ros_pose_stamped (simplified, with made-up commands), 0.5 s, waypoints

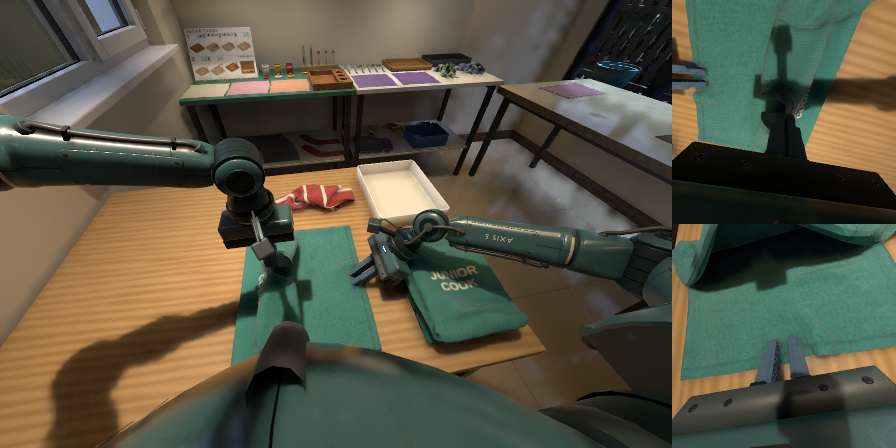R 398 -113 818, 0 68 -74, 100 0 0, 13. L 401 64 926, 0 -1 -100, 1 100 -1, 2. Base. Head -10 46. Camera 108 -14 1312, 68 -12 -72, -17 -99 0
right_pose: {position: {x: 0.3976, y: -0.1133, z: 0.8176}, orientation: {x: -0.659, y: -0.658, z: -0.259, w: 0.256}}
right_gripper: {position: 0.0135}
left_pose: {position: {x: 0.4013, y: 0.0641, z: 0.9259}, orientation: {x: 0.006, y: 1.000, z: -0.005, w: 0.001}}
left_gripper: {position: 0.0019}
base: {forward: 0.0000, left: 0.0000, turn_left: 0.000}
head: {pan: -0.173, tilt: 0.804}

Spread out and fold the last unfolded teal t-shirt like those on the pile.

right_pose: {position: {x: 0.3968, y: -0.1149, z: 0.8119}, orientation: {x: -0.662, y: -0.659, z: -0.253, w: 0.253}}
left_pose: {position: {x: 0.4029, y: 0.1338, z: 0.9558}, orientation: {x: 0.006, y: 0.999, z: -0.044, w: -0.001}}
left_gripper: {position: 0.0002}
base: {forward: -0.0001, left: 0.0000, turn_left: 0.000}
